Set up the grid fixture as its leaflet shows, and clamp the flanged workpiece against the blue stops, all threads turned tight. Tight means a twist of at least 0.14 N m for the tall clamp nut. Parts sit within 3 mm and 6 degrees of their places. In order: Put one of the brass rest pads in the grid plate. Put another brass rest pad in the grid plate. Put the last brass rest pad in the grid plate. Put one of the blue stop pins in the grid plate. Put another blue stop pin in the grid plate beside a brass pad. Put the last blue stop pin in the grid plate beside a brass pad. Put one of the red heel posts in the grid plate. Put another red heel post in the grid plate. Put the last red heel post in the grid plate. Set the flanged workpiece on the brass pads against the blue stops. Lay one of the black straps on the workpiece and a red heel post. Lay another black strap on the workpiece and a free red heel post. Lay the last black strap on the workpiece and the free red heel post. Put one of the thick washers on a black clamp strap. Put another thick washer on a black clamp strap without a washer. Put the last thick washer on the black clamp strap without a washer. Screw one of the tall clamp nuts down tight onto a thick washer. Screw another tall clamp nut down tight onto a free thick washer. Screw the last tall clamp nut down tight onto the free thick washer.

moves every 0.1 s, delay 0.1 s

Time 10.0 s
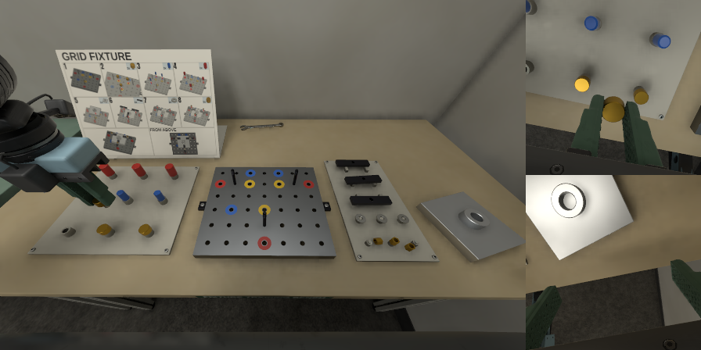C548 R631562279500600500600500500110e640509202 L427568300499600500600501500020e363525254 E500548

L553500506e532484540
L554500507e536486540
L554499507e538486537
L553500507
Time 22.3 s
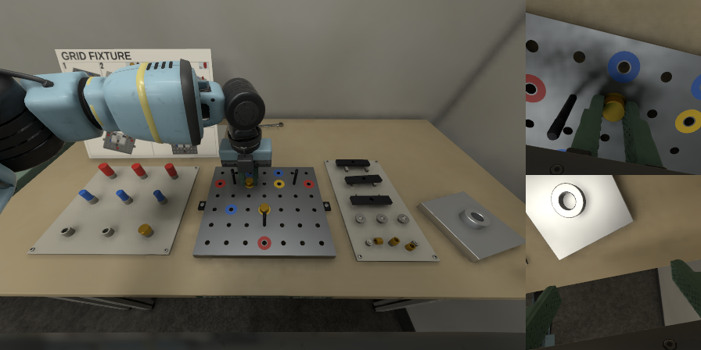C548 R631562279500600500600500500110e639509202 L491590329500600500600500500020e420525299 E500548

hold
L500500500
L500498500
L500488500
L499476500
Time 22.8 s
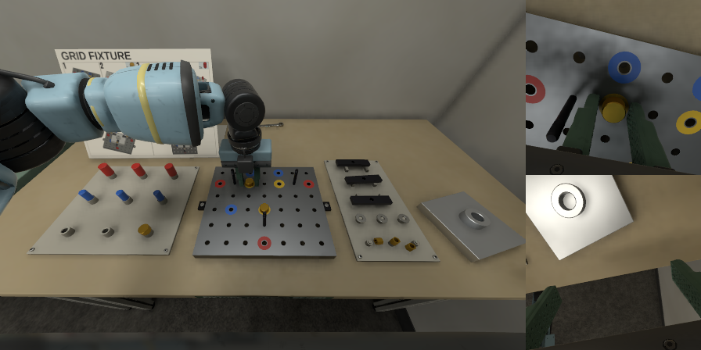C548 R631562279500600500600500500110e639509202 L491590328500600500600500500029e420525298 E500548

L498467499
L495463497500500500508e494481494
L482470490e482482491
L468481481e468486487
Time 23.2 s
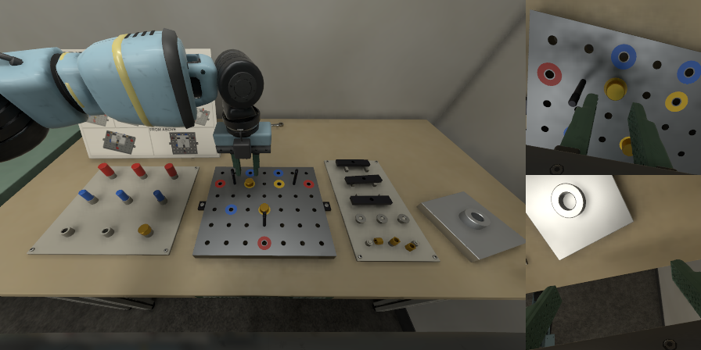C548 R631562279500600500600500500110e639509202 L490577328500600500600500500038e419519297 E500548

L460492476
L457498474
L456500473
L456500473
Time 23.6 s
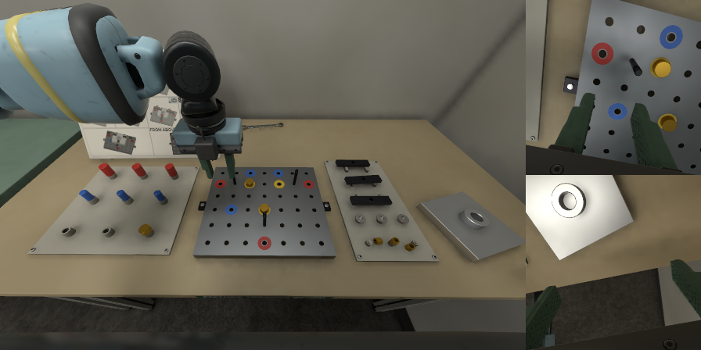C548 R631562279500600500600500500110e640509202 L474572319500600501600500500037e402516290 E500548

L456500473e459502472
L455501473e459503468
L455501473
L456502474
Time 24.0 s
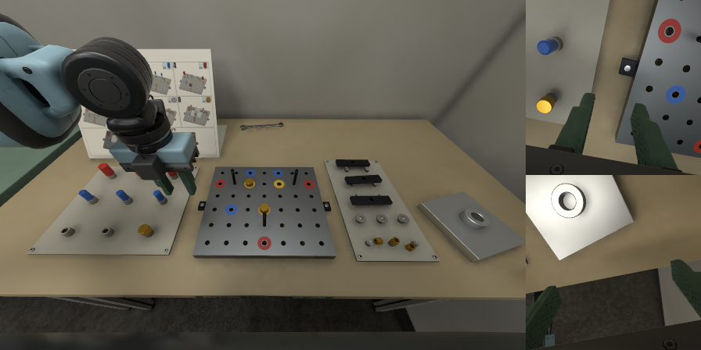C548 R631562279500600500600500500110e639509202 L455572307501600500600499500037e383517278 E500548

L460506476
L467512480500500501500
L479517487
L490519494
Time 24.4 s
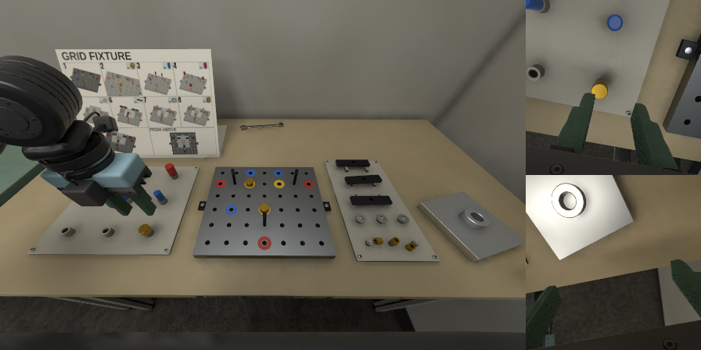C548 R631562279500600500600500500110e640509202 L438575297501600500600499500037e369523263 E500548

L497513499
hold
L500500500
hold
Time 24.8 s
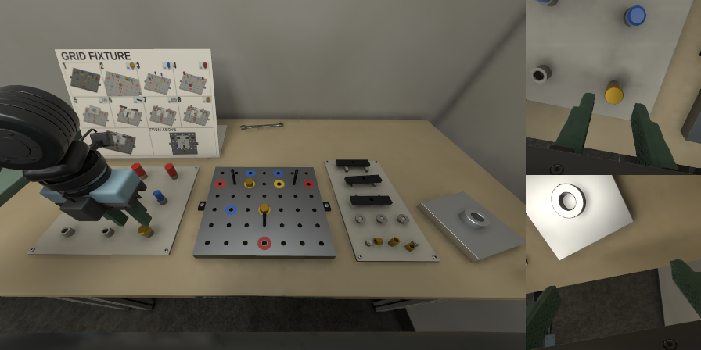C548 R631562279500600500600500500110e639509202 L435580295500600500600500500037e366526261 E500548

L500501500
L501508500
L501515499e500503501
L501517499e500502501
L500515500
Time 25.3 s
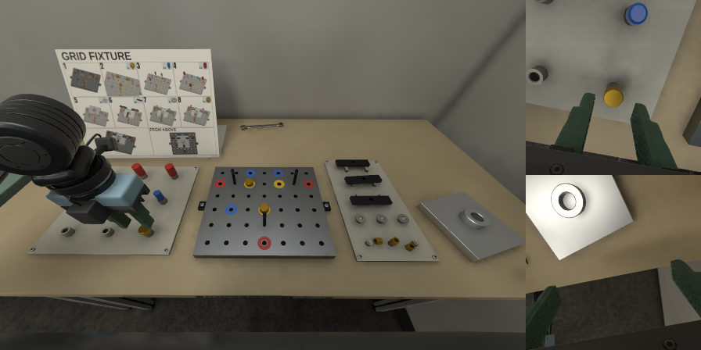C548 R631562279500600500600500500110e639509202 L436583295500600500600500500037e367526261 E500548

L500513500
L500510500
L500506500
hold
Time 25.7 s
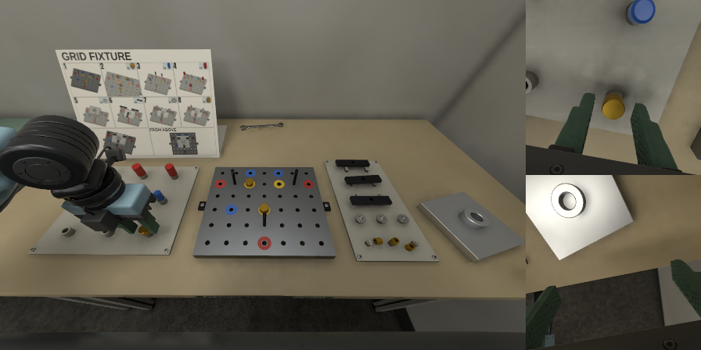C548 R631562279500600500600500500110e640509202 L436589295500600500600500500037e367528262 E500548

hold
hold
L500500500500500500474
hold
hold
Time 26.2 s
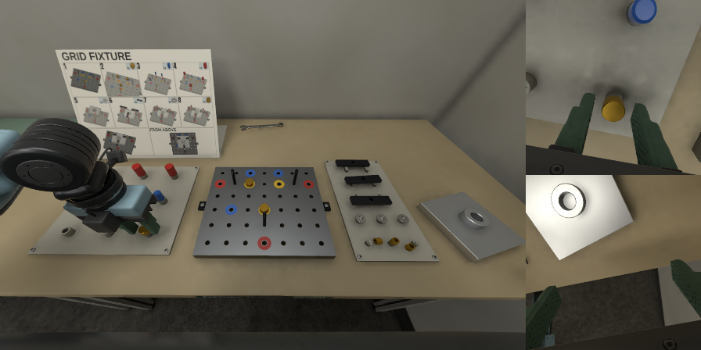C548 R631562279500600500600500500110e640509202 L436590295500600500600500500031e366528262 E500548

hold
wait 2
L500495500
L500487500
L500477500
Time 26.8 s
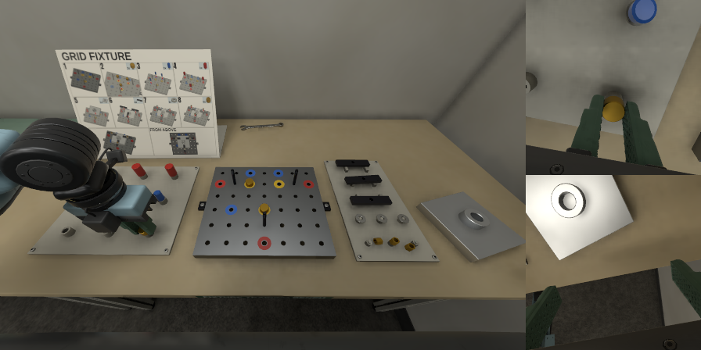C548 R631562279500600500600500500110e640509202 L436589295500600500600500500020e367528261 E500548

L500468500
L503464501
L509463504e509481507
L521471509e519479519
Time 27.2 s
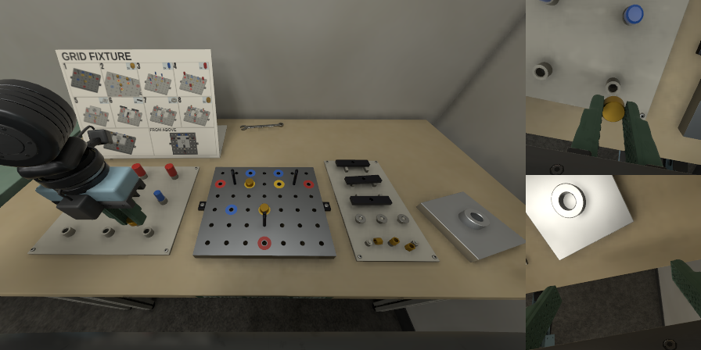C548 R631562279500600500600500500110e640509202 L436576295500600500600500500020e367524261 E500548

L536484516e529482532
L546495520e537486539
L548499522e540487537
L548500522500500499500
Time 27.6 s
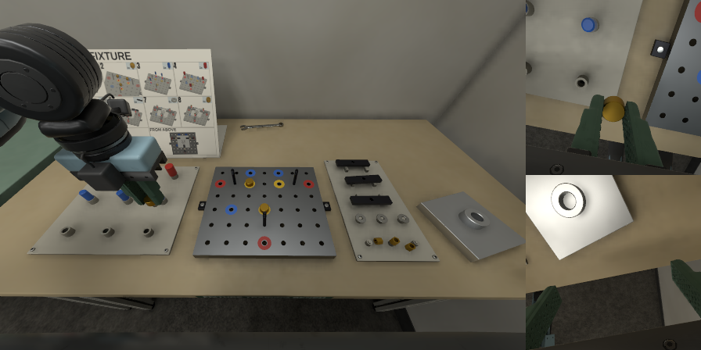C548 R631562279500600500600500500110e639509202 L453568302499600500600501500020e383514277 E500548

L548500521
R500500500 L548501521
L548500522
L548500522e547496521
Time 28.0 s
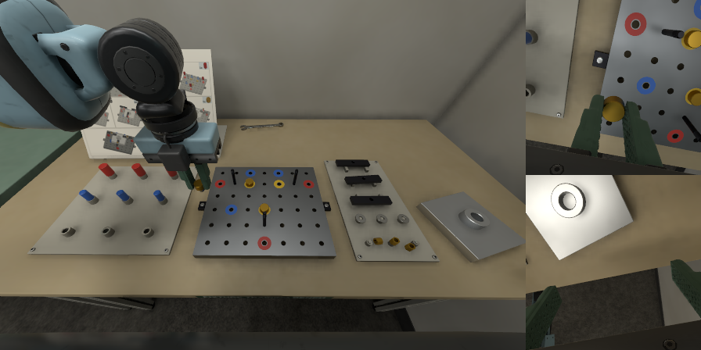C548 R631562279500600500600500500110e640509202 L473568312500600499600500500020e403513289 E500548

L548500522e549497518
L548500522e549499515
L548500522e549502512
L546502521e548504509
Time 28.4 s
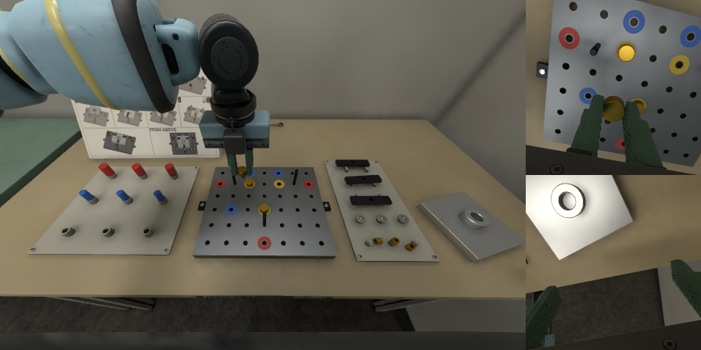C548 R631562279500600500600500500110e639509202 L491568320500600500600500500020e419512295 E500548

L542506519e545508507
L531512515e535510505
L518518509500500499500e520511504
L508522504e508510503
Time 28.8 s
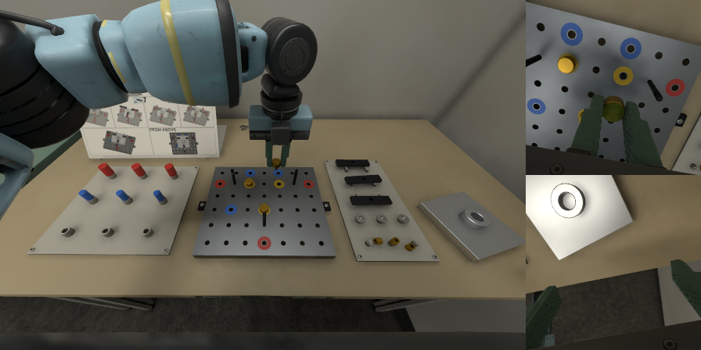C548 R631562279500600500600500500110e639509202 L510571328500600500600500500020e439516298 E500548

L502525502e502511503
L500525501e500512503
L499522500e498512503
L500515500
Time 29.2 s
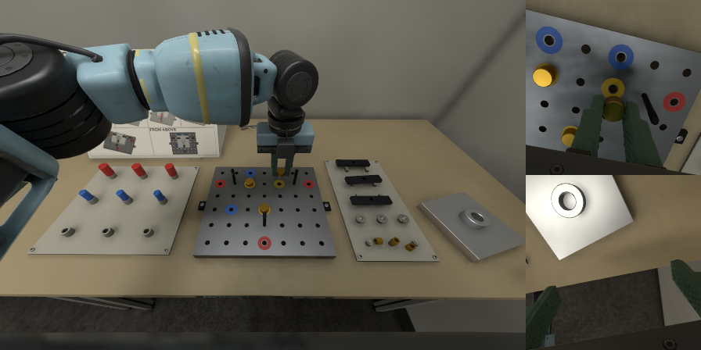C548 R631562279500600500600500500110e639509202 L511580328500600500600500500020e440520299 E500548

L500507500
L500502500
hold
hold
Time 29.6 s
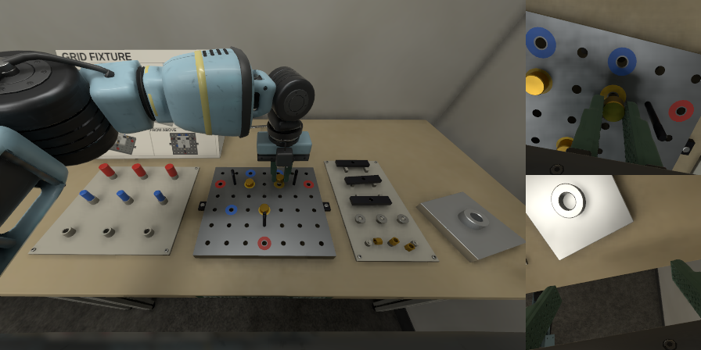C548 R631562279500600500600500500110e640509203 L511585329500600500600500500020e439523300 E500548

L500502500
L499506501
L499508501
L500508500
L500510500
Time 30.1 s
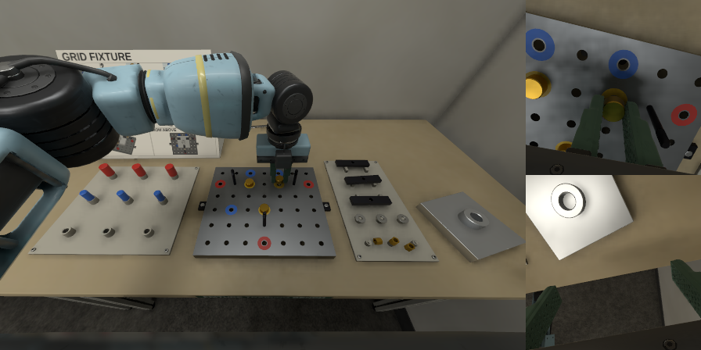C548 R631562279500600500600500500110e640509203 L511587329501600500600499500020e439524300 E500548

L500510500
hold
hold
hold
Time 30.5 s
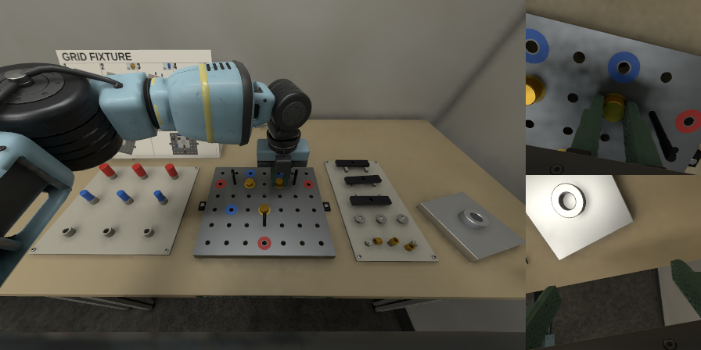C548 R631562279500600500600500500110e640509203 L511590329500600500600500500020e439526300 E500548

L500502501500500500510
L500502501500500500509
hold
hold
L500498500
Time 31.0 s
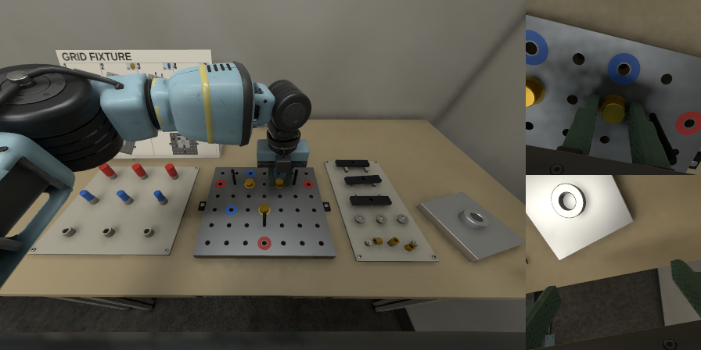C548 R631562279500600500600500500110e640509203 L511591329500600500600500500030e440526300 E500548

L500487500
L499474500
L497464499e498479496
L491461499500500500503
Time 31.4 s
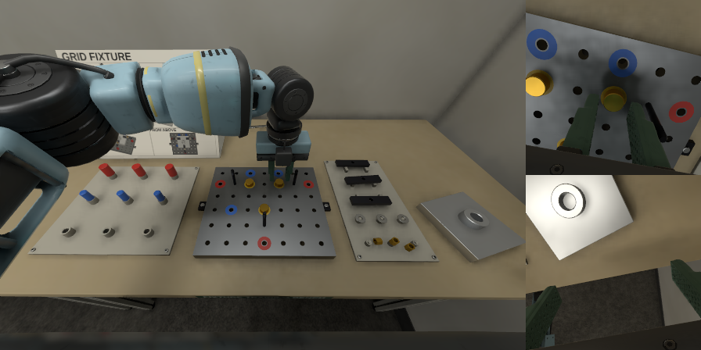C548 R631562279500600500600500500110e640509202 L510583329500600500600500500029e439523300 E500548

L475470497
L458483496
L448494495e452494493
L445498495500500501500e449496489
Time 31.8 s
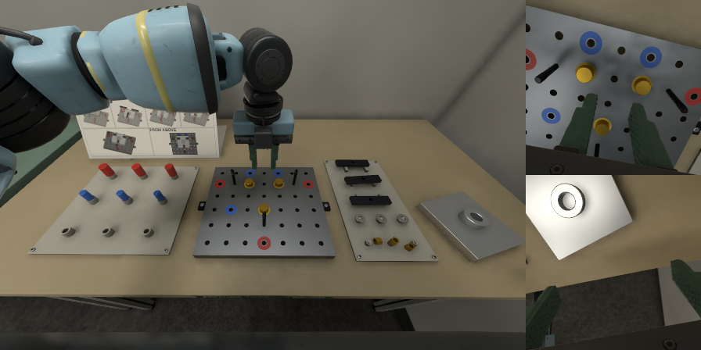C548 R631562279500600500600500500110e639509202 L498572327501600500600499500032e429516298 E500548

L445500494e450500487
L445500494e450500483
L445500495
L445500495
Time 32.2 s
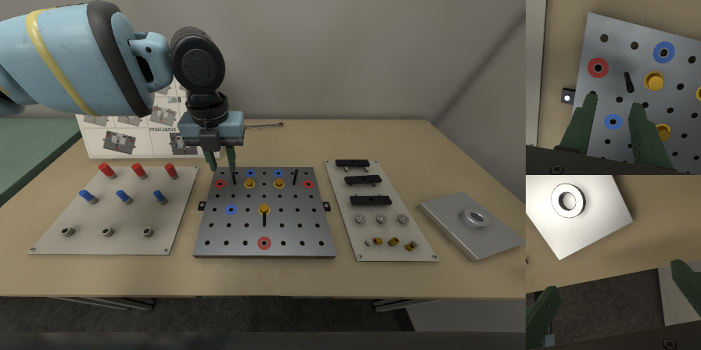C548 R631562279500600500600500500110e639509202 L474572325500600500600500500032e407515292 E500548

L445501494
L445500494500500500500e458506473
L446500494e462504471
L445500495e464505469
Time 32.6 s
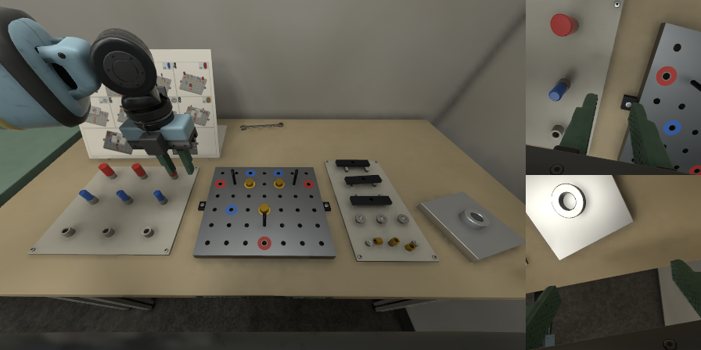C548 R631562279500600500600500500110e640509202 L450572322501600500600499500032e387518282 E500548

L445500495
L446500494
L446500494
L446500495
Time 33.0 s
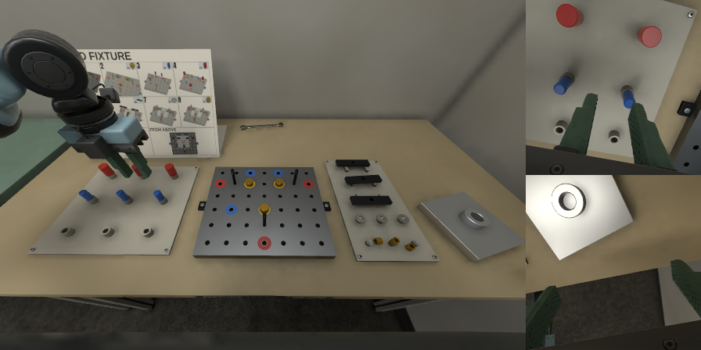C548 R631562279500600500600500500110e639509202 L423572320501600500600499500032e369523264 E500548

L445500495e479508468
L446500495
L448503495
L453507495
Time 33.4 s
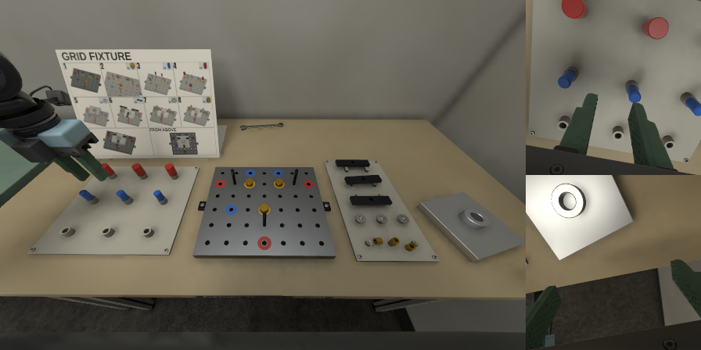C548 R631562279500600500600500500110e639509202 L403572318501600500600499500032e363526254 E500548

L468513497
L484518499
L495513500
L499505500
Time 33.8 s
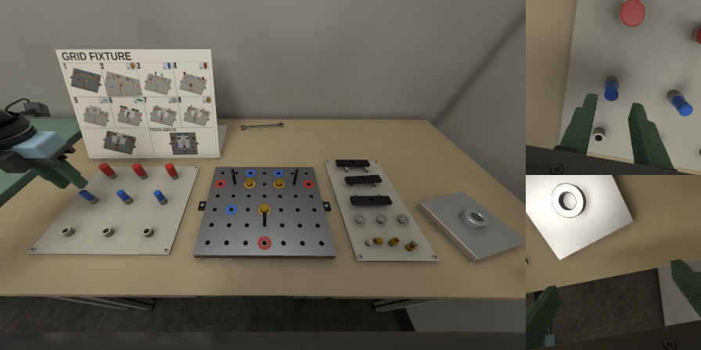C548 R631562279500600500600500500110e640509202 L391578316500600499600500500032e359530247 E500548

hold
hold
L500508500
L500516500
L499518500
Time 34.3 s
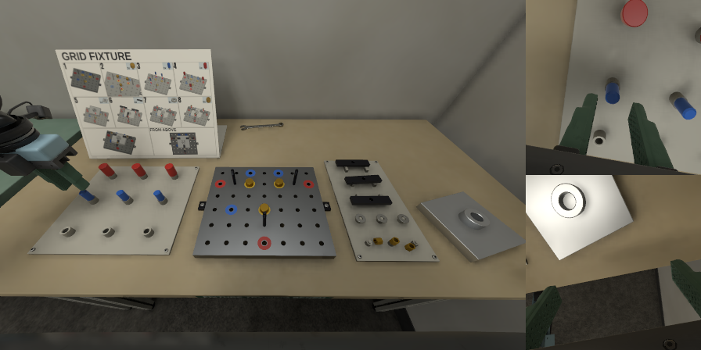C548 R631562279500600500600500500110e639509202 L391580316500600500600500500032e359531247 E500548

L500515500
L500513500
L500511500
hold
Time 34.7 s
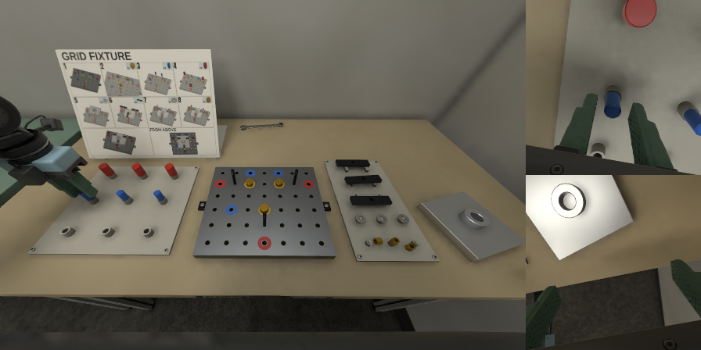C548 R631562279500600500600500500110e640509202 L391587316500600500600500500032e359533246 E500548

L500502500
hold
hold
L500500500500500500475
hold
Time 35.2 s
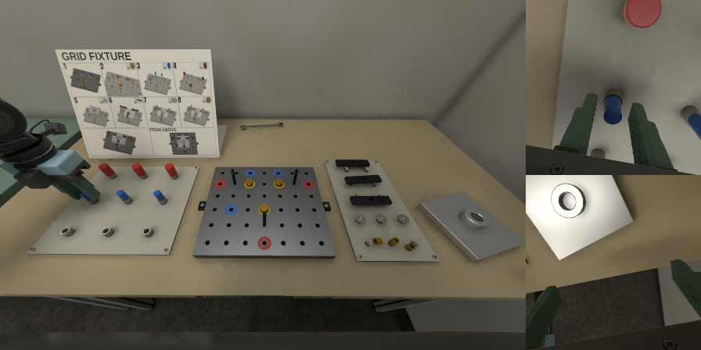C548 R631562279500600500600500500110e639509202 L391588316500600500600500500032e359533246 E500548

hold
hold
L500498500
L500491500e501494499
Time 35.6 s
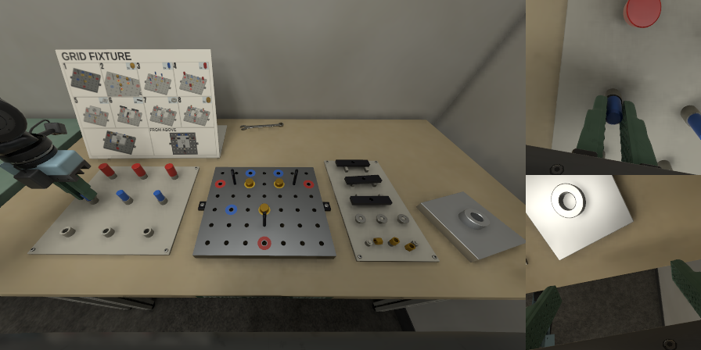C548 R631562279500600500600500500110e640509202 L391588316500600500600500500015e359533246 E500548

L500481500
L500469500
L501462500
L509461499
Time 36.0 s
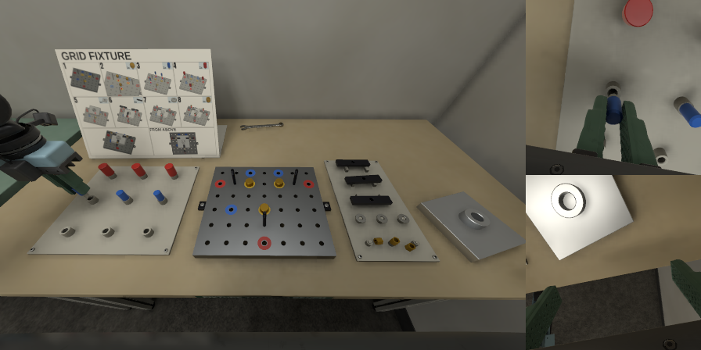C548 R631562279500600500600500500110e639509202 L391580316500600500600500500015e359531246 E500548

L521465498
L536478496
L549492495e510487518
L554499495
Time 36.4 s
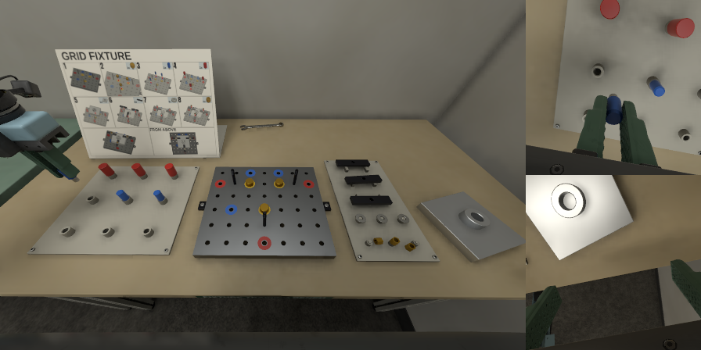C548 R631562279500600500600500500110e640509202 L402566315500600500600500500015e362525252 E500548

L555500495
L555501495
L555500495e521487528
L555500495e526485530
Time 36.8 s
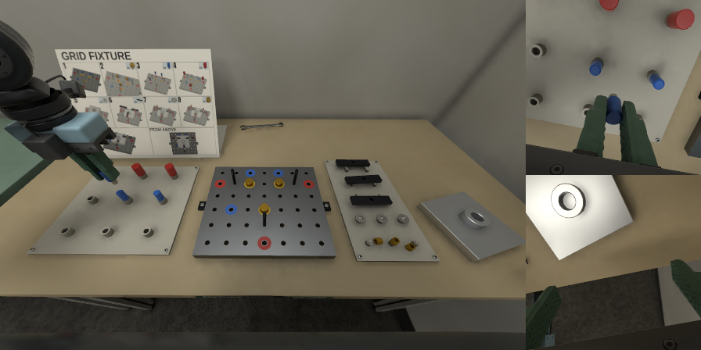C548 R631562279500600500600500500110e640509202 L423566313500600500600500500015e368521261 E500548

L555500495e528486530
L555500495e532488531
L555500495e535488530
L555500495e538490529
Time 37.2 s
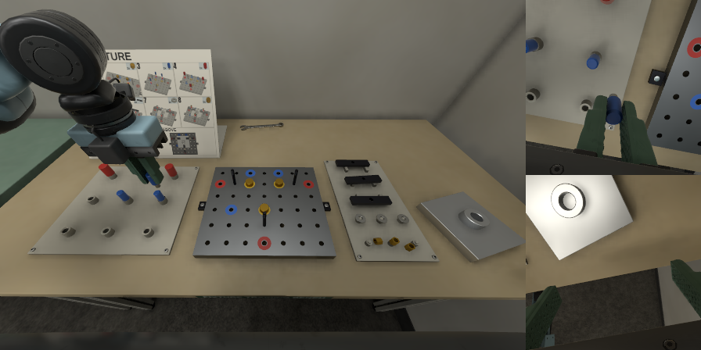C548 R631562279500600500600500500110e640509202 L447566311500600500600500500015e380515274 E500548

L554500495e541490527
L553502495e541491524
L548504496
L535512497
